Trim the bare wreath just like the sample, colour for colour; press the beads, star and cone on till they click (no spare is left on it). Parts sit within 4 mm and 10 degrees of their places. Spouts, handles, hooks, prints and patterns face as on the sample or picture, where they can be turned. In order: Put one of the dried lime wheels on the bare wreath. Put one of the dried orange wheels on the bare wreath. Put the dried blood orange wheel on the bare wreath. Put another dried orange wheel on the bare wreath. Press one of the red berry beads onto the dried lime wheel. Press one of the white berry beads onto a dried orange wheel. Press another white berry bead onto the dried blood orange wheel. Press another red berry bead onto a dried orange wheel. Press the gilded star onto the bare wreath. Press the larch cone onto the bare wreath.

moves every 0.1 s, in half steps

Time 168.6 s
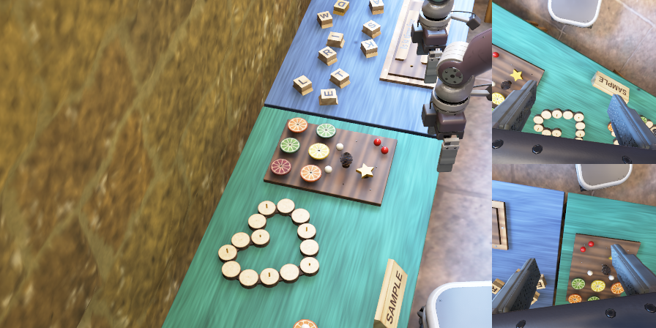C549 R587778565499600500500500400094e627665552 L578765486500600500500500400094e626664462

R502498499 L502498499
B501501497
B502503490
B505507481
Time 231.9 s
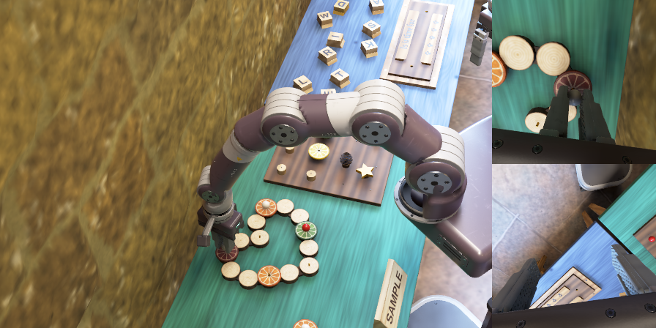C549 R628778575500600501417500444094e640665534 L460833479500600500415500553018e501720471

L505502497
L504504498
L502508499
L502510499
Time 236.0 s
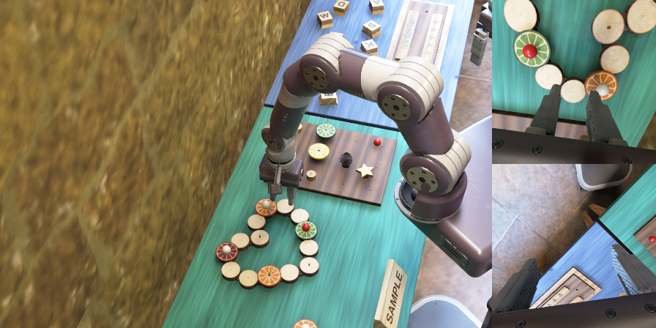C549 R628778575500600501417500444094e640665534 L498826510500600499406500533035e522707493

L580492565502488499500
L580492565502486499500
L581492567502486499500
L581492567502486499500
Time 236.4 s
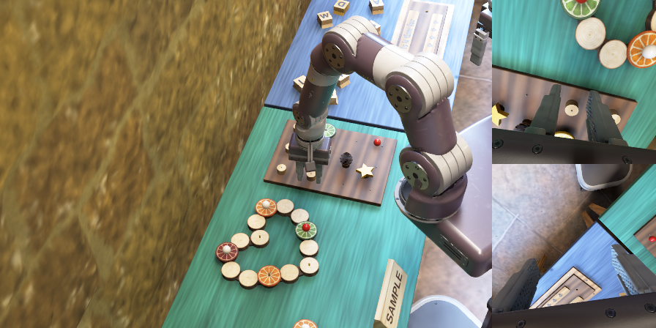C549 R628778575500600501417500444094e640665534 L513825523499600500403500524035e534705502

L580494565501486497500
L580494565501488497500
L581492567502488499500
L581492567502486499500
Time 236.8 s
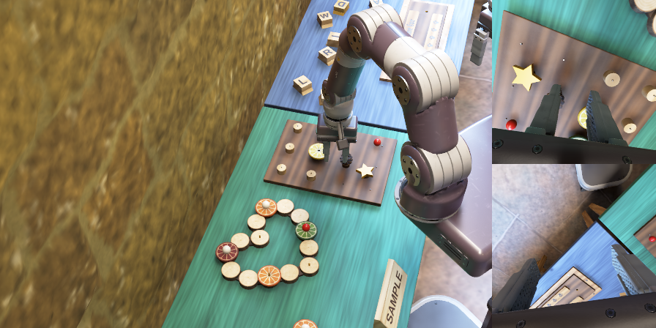C549 R628778575500600501417500444094e640665534 L533824539500600500401500514035e546705511

L581492567502486499500
L581494567502488499500
L580496565501488497500
L576502562501486497500
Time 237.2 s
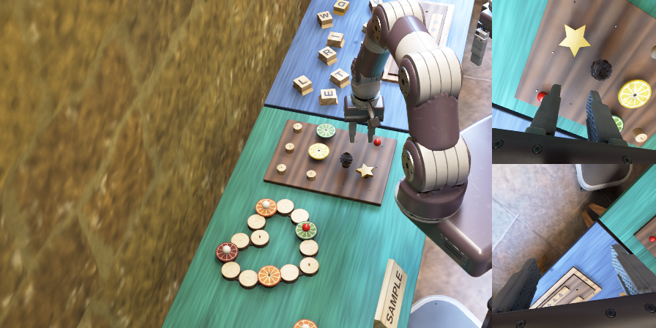C549 R628778575500600501417500444094e640665534 L551822554500600499400500504035e558707518

L569512557502488499500
L547530539502492499500
L523542520
L510538506502498499500
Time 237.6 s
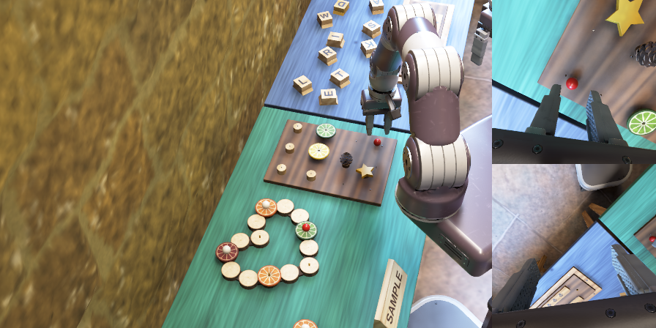C549 R628778575500600501417500444094e640665534 L562828563500600499400500497035e564715524

L503526501
L501514497
hold
hold
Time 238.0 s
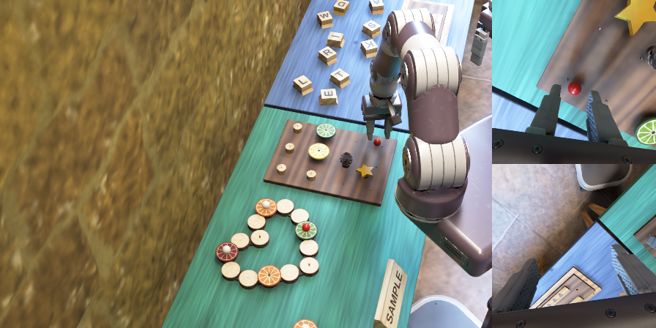C549 R628778575500600501417500444094e640665534 L562832563500600500400500497035e565718525

hold
hold
L498498496
L496498496
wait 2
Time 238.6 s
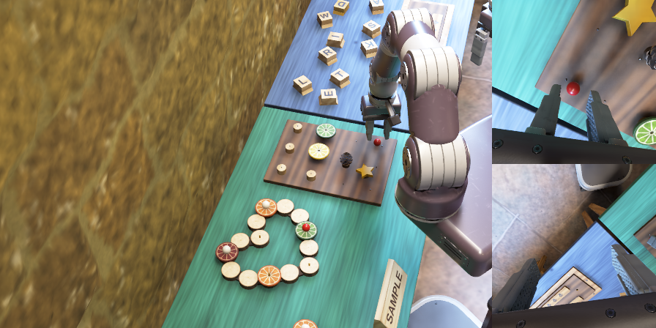C549 R628778575500600500417500444094e640665534 L561832563500600500400500496035e564718525

hold
L501508497
L501518497
L501522497
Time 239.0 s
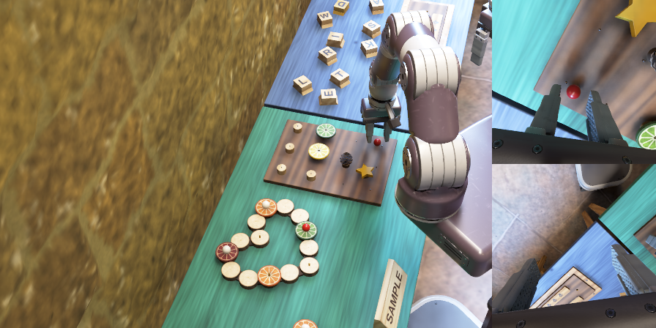C549 R628778575500600500417500444094e640665534 L562835563500600500400500497035e564720525

L501520497
L501514497
L499508498
L498504496
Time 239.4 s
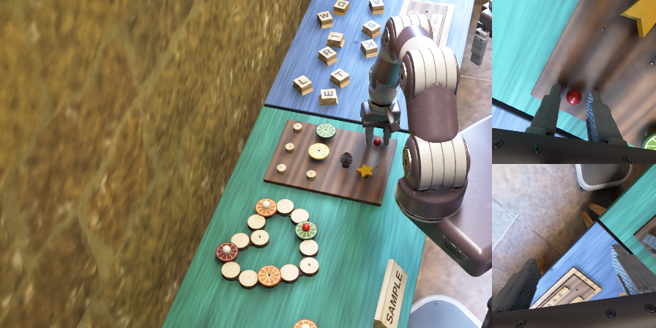C549 R628778575500600500417500444094e640665534 L562838563500600500400500497035e564723526

hold
L501500497
L501500497500500500465
hold
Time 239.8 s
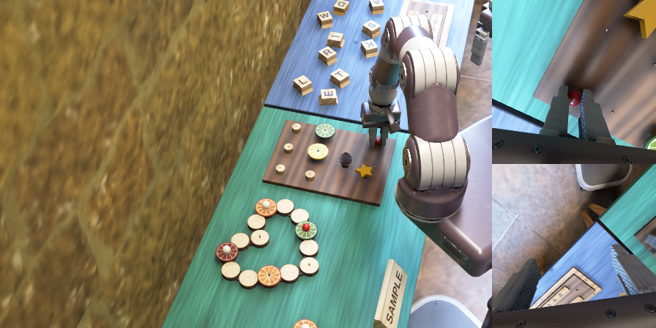C549 R628778575500600500417500444094e640665534 L562839563500600500400500497018e564723526

hold
hold
L499490498
L499478498
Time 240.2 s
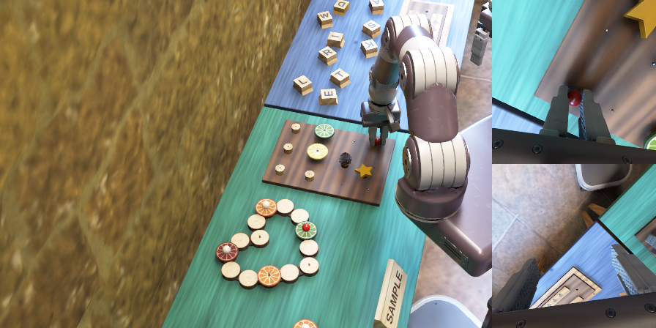C549 R628778575500600500417500444094e640665534 L562837563500600500400500497018e564722526

L499464498
L499446498
L496440491
L487444479
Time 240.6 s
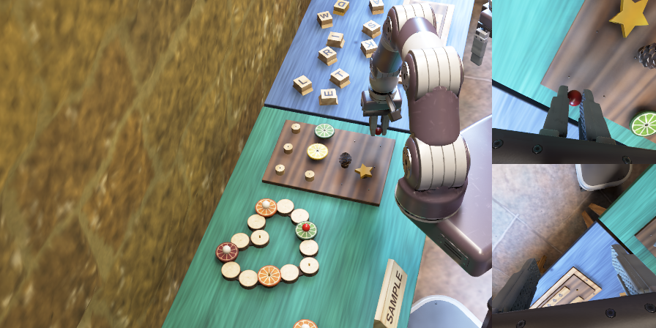C549 R628778575500600500417500444094e640665534 L561828563500600500400500497018e564714523

L471458461
L455474437
L443488421
Re500498500 L439498414e460480460
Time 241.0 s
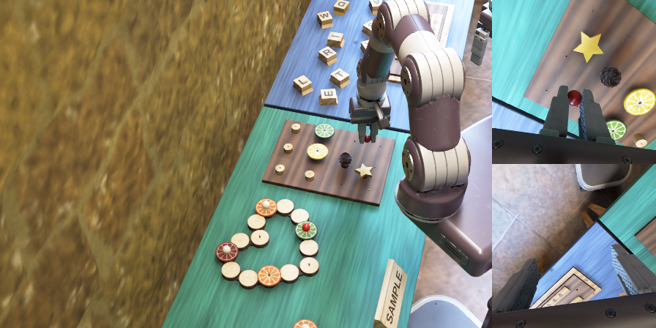C549 R628778575500600500417500444094e640665534 L551822548500600500400500497018e558705516

L438504412e457484459
L438504412e456488462
L439504414
L439504414
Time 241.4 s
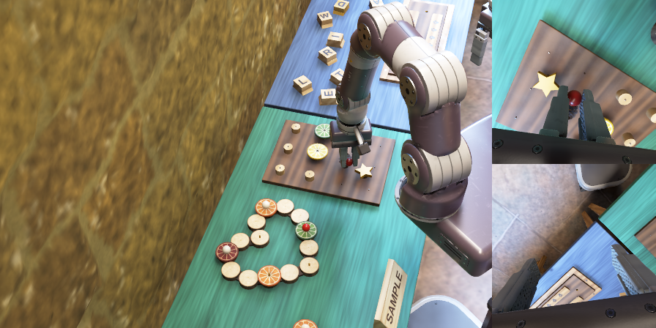C549 R628778575500600500417500444094e640664535 L537823530500600500400500497018e549702507

L438504412500500500500
L438504412
L438504412
L438504412
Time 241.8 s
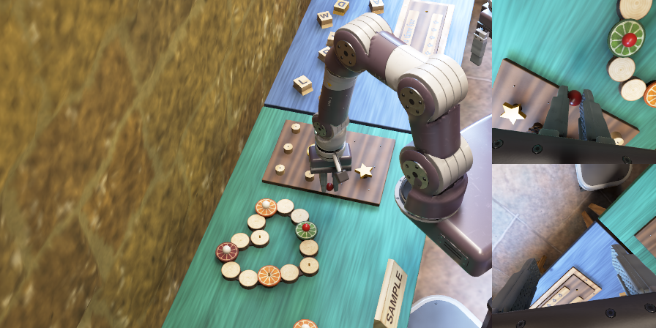C549 R628778575500600500417500444094e640664535 L523824511501600501400501497018e537700497

L439504414
L439504414
L439504414
L437506415
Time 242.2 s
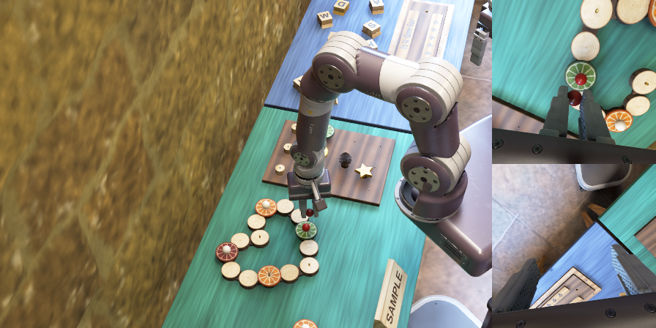C549 R628778575500600500417500444094e640664535 L509825493501600501400501497018e526701485

L436506413
L438504412
L439506414
L437508415
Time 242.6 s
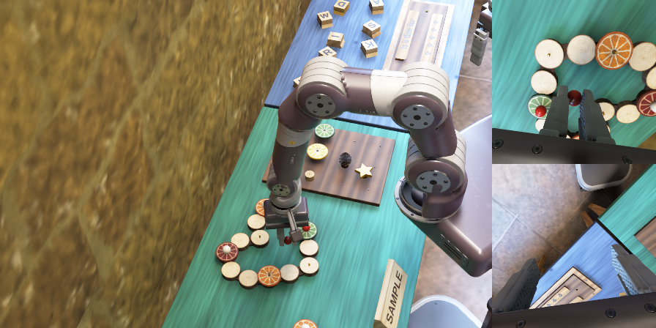C549 R628778575500600500417500444094e640664535 L497826476501600501400501497018e517703471

L443512421
L450520431
L464526451
L480524474
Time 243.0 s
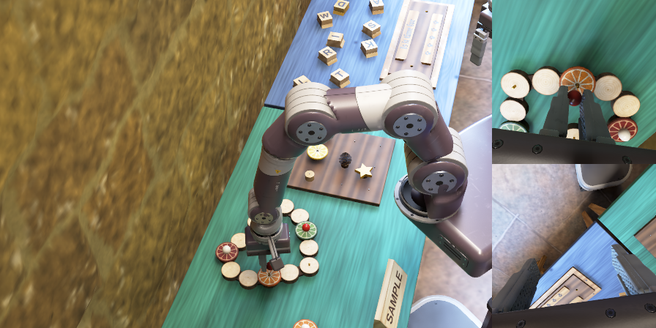C549 R628778575500600501417500444094e640664535 L486831461501600500400501497018e511708461

L495516489
L501508497
hold
L502498499
hold
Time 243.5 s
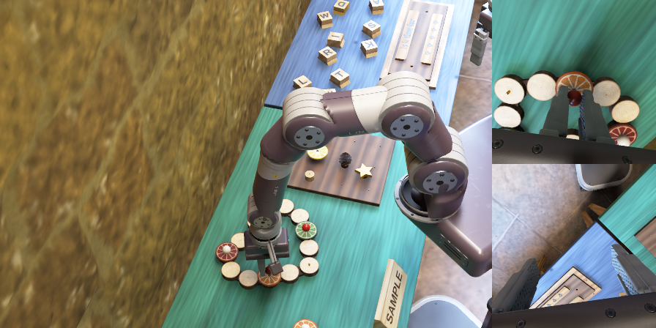C549 R628778575500600501417500444094e640664535 L486833460500600500400500497018e510711460

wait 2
L503498501
hold
L503498501
hold
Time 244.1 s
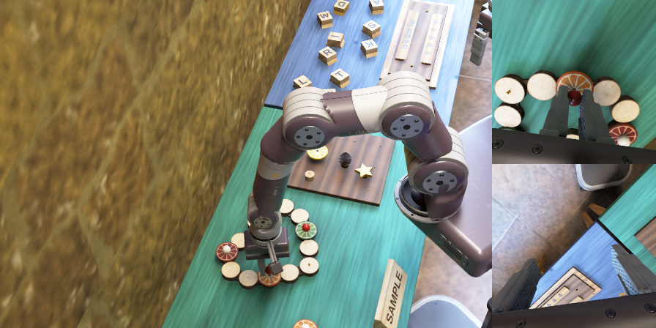C549 R628778575500600501417500444094e640664535 L486833461500600500400500497018e510711460

hold
L500502500
L498506501
L498510501
L500512500
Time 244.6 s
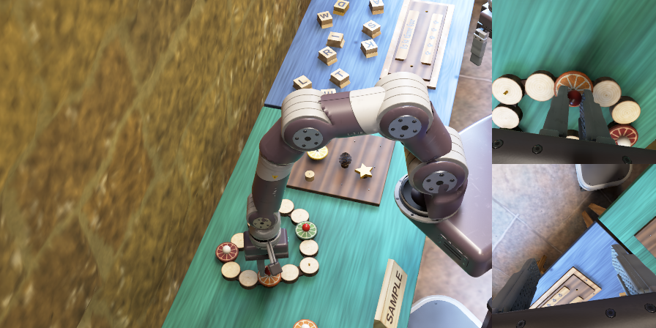C549 R628778575500600501417500444094e640664535 L485834461500600500400500497018e509712460

L502516499
L504518498
L502524499
L497518499
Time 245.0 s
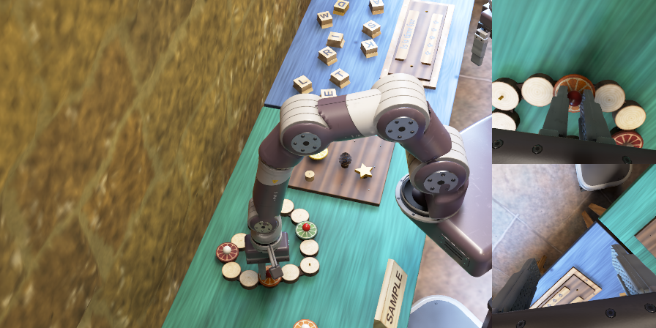C549 R628778575500600501417500444094e640664535 L486837461500600500400500496018e508715460

L499518498
L499522498
hold
L497518499
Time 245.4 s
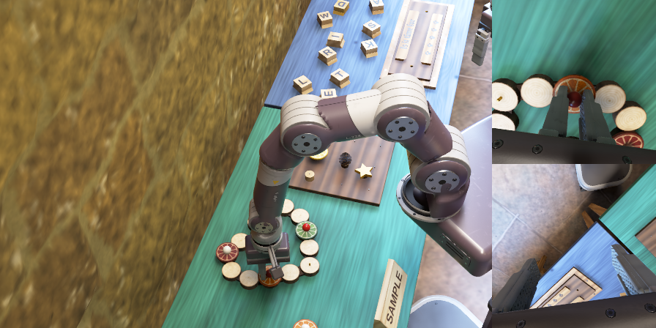C549 R629778575500600501417500444094e640664535 L486838461500600500400500496019e508716460

L497508499
L497498499
L497490499
L500482500
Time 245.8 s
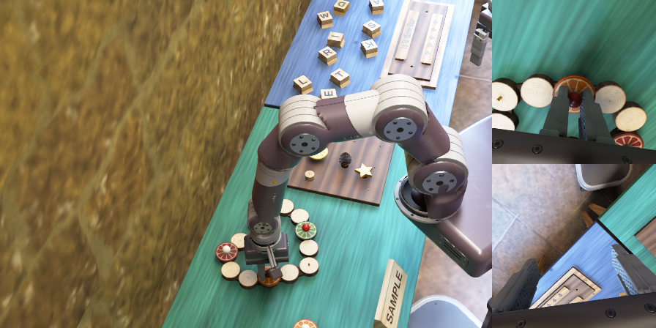C549 R628778575500600501417500444094e640665535 L485838461500600500400500497018e508715460

L503484501
hold
hold
hold
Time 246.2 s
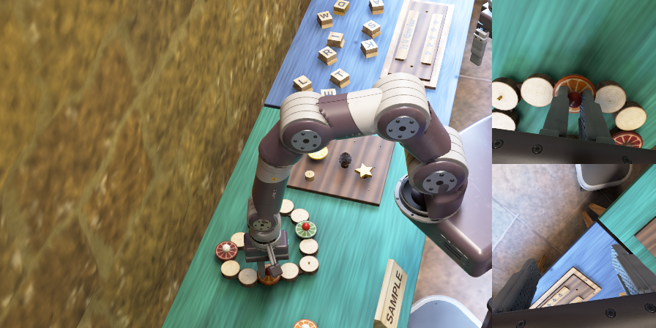C549 R628778575500600501417500444094e640664535 L485836461500600499400500497018e508713461

L502504499
L502510499
L502508499
L502502499500500500512
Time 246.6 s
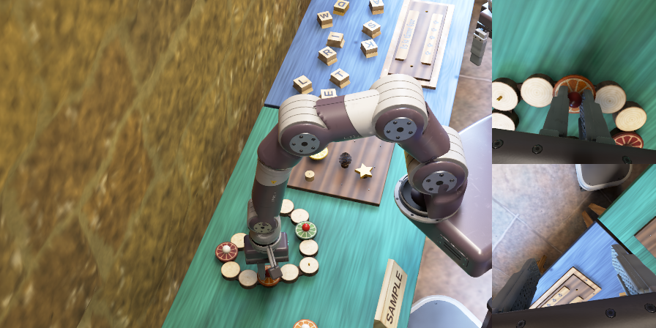C549 R628778575500600501417500444094e640664535 L485838461500600500400500497018e508715460

L502498499
hold
hold
L502496499
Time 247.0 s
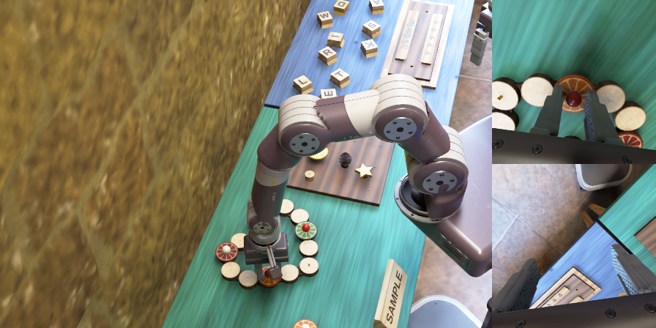C549 R628778575500600501417500444094e640664535 L485838461500600500400500497030e508715460

L502486499
L503474501
L508462507500498500500
L518456518500496500500
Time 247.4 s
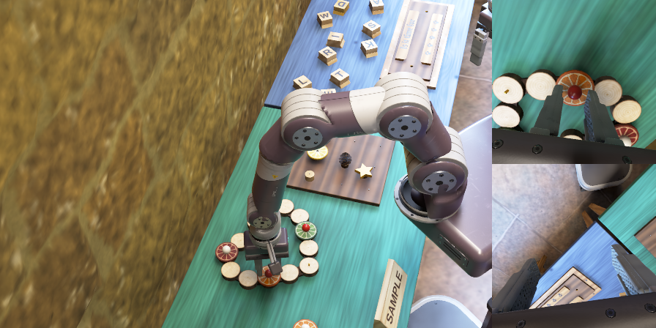C549 R628778575500600501417500444094e640664535 L486832462500600500400500496030e510710461

L538462539500494500500
L555474560500492500500e535470543
L565486571500490500500e539482550
L568494573502488499530
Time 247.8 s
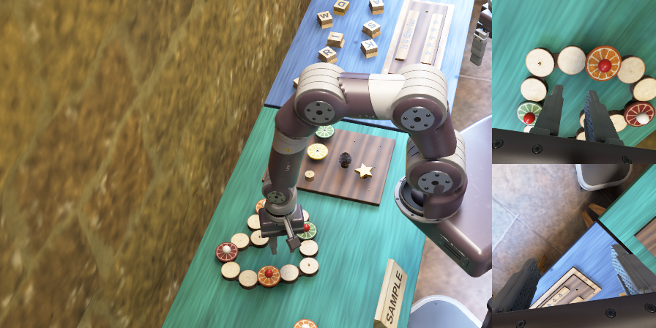C549 R628778575500600501417500444094e640665535 L496827473499600499401499490030e517704469

L569498575501488497500
L569498575501488497500
L567498576500488500500
L567498576500488500500
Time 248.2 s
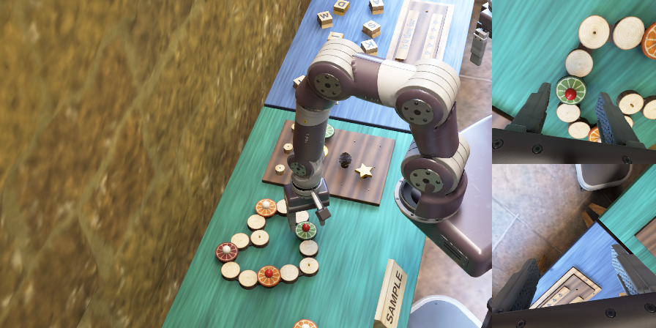C549 R628778575500600501417500444094e640665535 L511826490500600499402500481060e525702483

L567498576502490499500
L569498575502490499500
L569500575502488499500
L567498576502488499500
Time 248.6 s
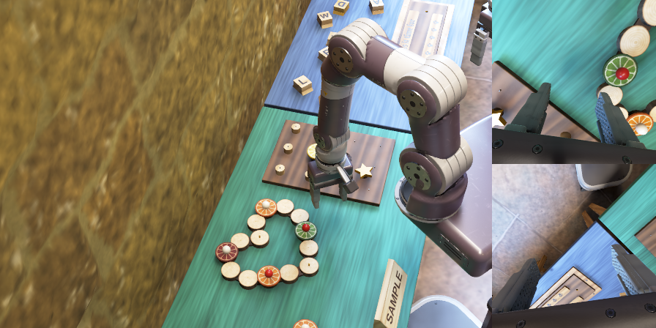C549 R628778575500600501417500444094e640665535 L526826507500600499404499472060e536701496

L567498576502488499500
L569500575502488499500
L568502578502488499500
L566504574502490499500
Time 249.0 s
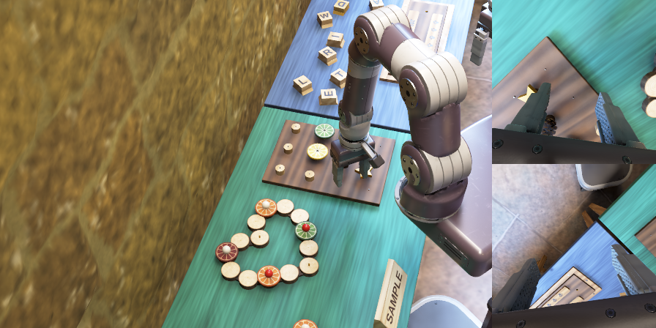C549 R628778575500600501417500444094e640665535 L540826524499600499407499464060e548703507

L559512564502490499500
L546520551501492497500
L529522530
L513520513504498498500
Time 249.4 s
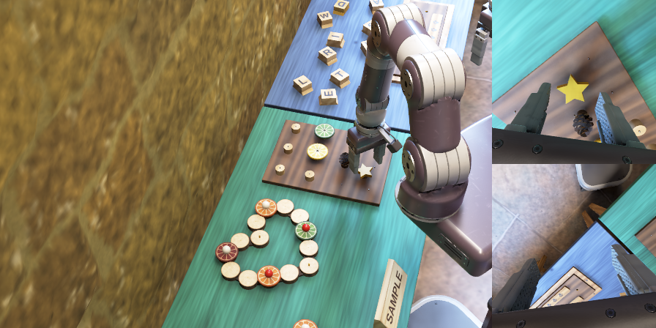C549 R628778575500600501417500444094e640665535 L551830535500600499409499459060e556707514

L504512504
hold
L501500497500500500500
hold
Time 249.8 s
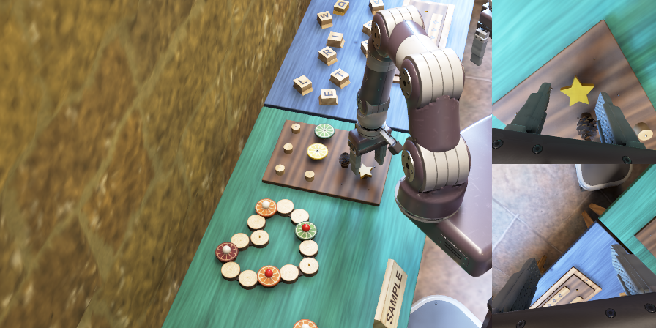C549 R628778575500600501417500444094e640665535 L551831536500600500409500458060e556709514

hold
L496508497
L495518498
L496522497
